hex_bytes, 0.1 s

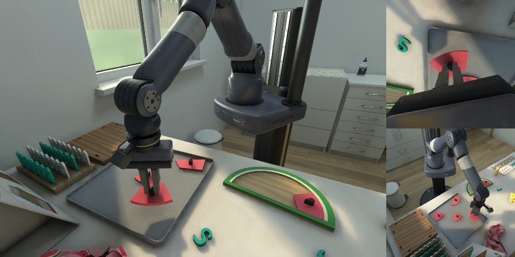R -111 334 365, -1 100 -1, -100 -1 1, 12. Base. Camera 1209, -2 44 90, 100 4 0

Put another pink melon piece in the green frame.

7A676A7C37FC7FE9AFFEF800800800
